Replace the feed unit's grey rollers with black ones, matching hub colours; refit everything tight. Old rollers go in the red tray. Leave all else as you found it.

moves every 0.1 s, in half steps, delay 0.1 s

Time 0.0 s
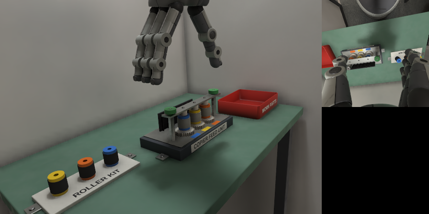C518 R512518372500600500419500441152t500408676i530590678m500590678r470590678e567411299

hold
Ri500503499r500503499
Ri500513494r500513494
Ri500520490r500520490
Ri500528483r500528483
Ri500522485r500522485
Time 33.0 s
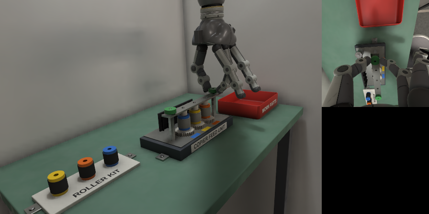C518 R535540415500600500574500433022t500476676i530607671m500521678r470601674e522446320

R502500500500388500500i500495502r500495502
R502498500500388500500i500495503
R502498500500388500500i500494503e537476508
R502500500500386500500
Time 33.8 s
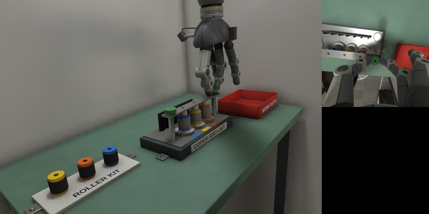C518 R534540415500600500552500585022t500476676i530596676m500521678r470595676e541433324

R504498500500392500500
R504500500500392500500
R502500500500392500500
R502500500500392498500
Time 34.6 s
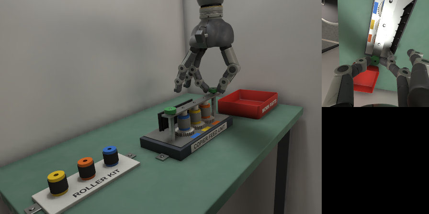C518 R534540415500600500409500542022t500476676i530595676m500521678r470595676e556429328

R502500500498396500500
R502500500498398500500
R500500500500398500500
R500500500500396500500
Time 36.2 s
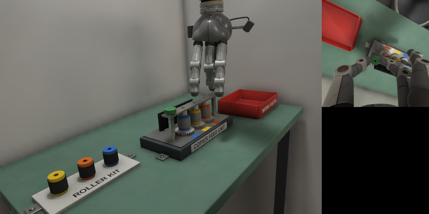C518 R535537415500600500464500407022t500477676i530595676m500521678r470595676e569428331

R518498480500572500500
R519496476500590500500
R519498476500598500500
R519500476500600500500e481486472
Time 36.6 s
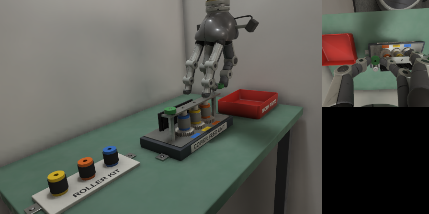C518 R538537411500600500420500440022t500477676i530595676m500521678r470595676e567425327

R521498475500600500500
R519498476498600500500
R519498476498600500500
R519500476500600498500
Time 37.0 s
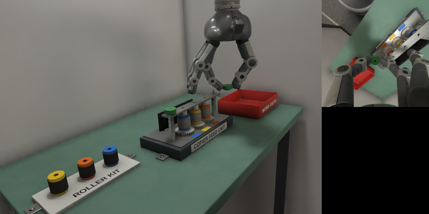C518 R543537405500600500401500514022t500477676i530595676m500521678r470595676e564422321

R519500476500602498500
R519502476500600500500
R522506477500600500500
R520508478500600500500
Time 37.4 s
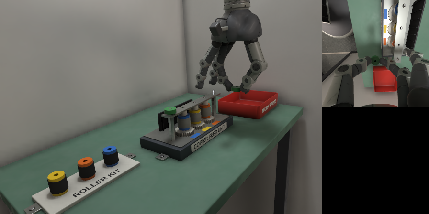C518 R547537400500600500440500580022t500477676i530595676m500521678r470595676e562419316

R518510478500600500500
R518514478500602500500
R516518480500602500500
R514522482500600500500e471504493
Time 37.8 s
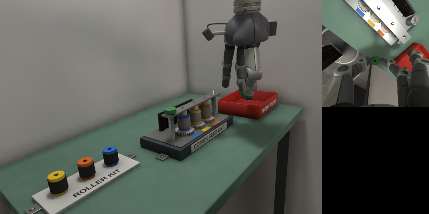C518 R551540395500600500515500599022t500477676i530595676m500521678r470595676e559418312

R512524484500600500500e467508496
R511526487500600500500
R509528489500600500500
R507530493500602500500
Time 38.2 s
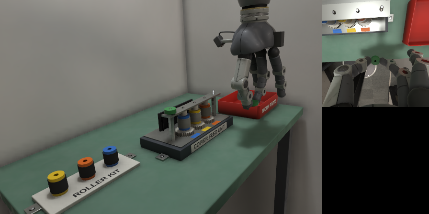C518 R554546392500600500580500560022t500477676i530595676m500521678r470595676e553419311

R505530495500602500500
R503530494500600500500
R502530496500600500500
R502530498500600500500
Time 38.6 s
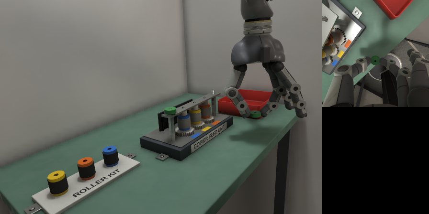C518 R555552390500600500599500485022t500477676i530595676m500521678r470595676e543424312

R502532498500594500500
R500540500502558498500
R500546500502522498500
R500536500500504500500
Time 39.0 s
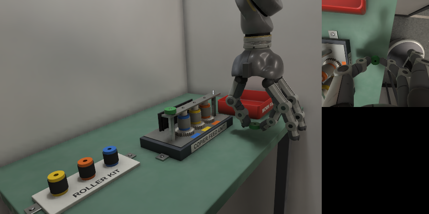C518 R555561390500600500576500434022t500477676i530595676m500521678r470595676e533432314

R502520500500500502500
R500508500
R500502498500500500500
hold
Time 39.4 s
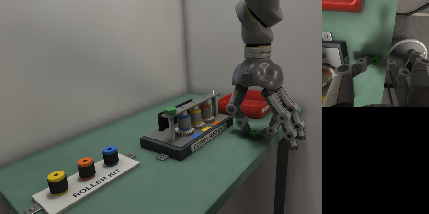C518 R555565390500600500575500434021t500477676i530595676m500521678r470595676e532434316

hold
Rt500508497i500499500m500487495
Rt500503499i500499500m500496499
Rt500499500i500501500m500501500
Rt500498500i500501500m500502500
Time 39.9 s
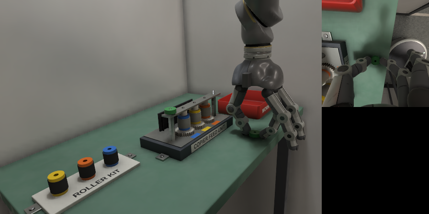C518 R555565390500600500575500434022t500476676i530594676m500522678r470595676e532434316

Rt500497500m500503500
Rt500496500m500504500
Rt500493500i500514492m500506500r500514493
Rt500492500i500517491m500506500r500520489
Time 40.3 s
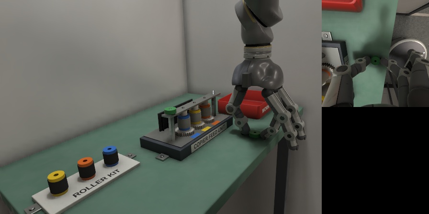C518 R555565390500600500575500434028t500474676i530596676m500525678r470595676e532434316

Rt500493500i500520488m500506500r500522486
Rt500495500i500515489r500515489
R500498500t500498500i500510492r500511491
R500482500t500503499i500507494m500496499
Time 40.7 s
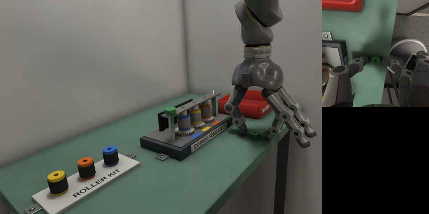C518 R555565390500600500575500434042t500466676i530616664m500531678r470617663e532434316

R500462500500502500500t500509498i500499501m500488497r500498502
R498436500500510500500t500513497i500493506m500481495r500492506
R494418499500522500500t500500501i500503498m500500501r500502498
R481408496500534500500m500508503
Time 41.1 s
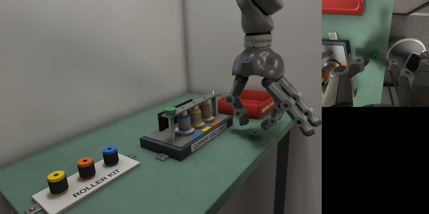C518 R555556390500600500572500431026t500472674i530620662m500521675r470619661e533431312

R465408494498542500500
R440424489498544500500
R420446483498544498500
R405470481500544498500i500502498
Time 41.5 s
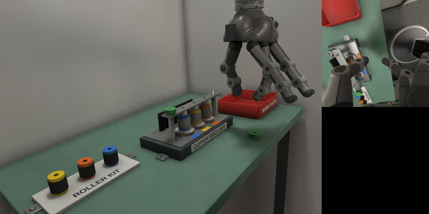C518 R547537388499600500549501413036t500469676i530623659m500528678r470624657e531426300

R397490480500544500500
R395498478498544500500i500502498
R395500478498544500500i500503497
R397502478500544502500
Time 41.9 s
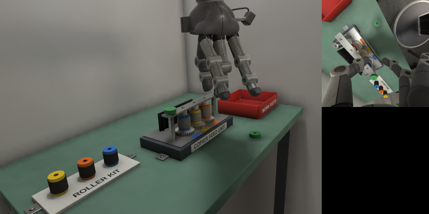C518 R525533384500600500516500401037t500469676i530622659m500529678r470624657e520432290

R405504481500542502500e448550468
R432520486500532500500e447558478
R461538492500520500500e452560487
R484536498500510502500e471540497
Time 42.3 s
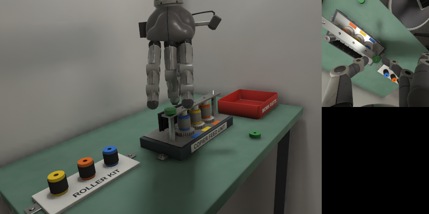C518 R505535380501600500486500401037t500469676i530622659m500529678r470624657e508444283

R498522500e490516501
R504510502
hold
R500500500
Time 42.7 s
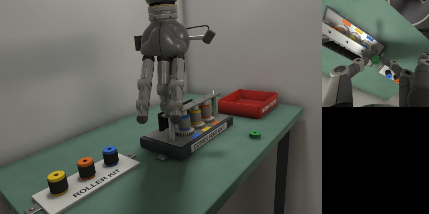C518 R503540379500600500481500402037t500469676i530622659m500529678r470624657e504450283

hold
Rt500504500i500502498m500495500
Rt500505500
Rt500505500m500495500
Rt500505500i500503497m500495500
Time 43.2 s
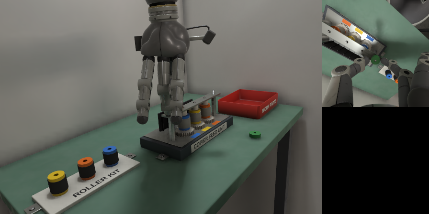C518 R503540379500600500481500402030t500472676i530621660m500525678r470624657e504450283

Rt500505500m500495500
Rt500505500m500494500
R500500500t500505500m500500499
Rt500502499m500495498
Rt500506498i500501499m500488496r500497503
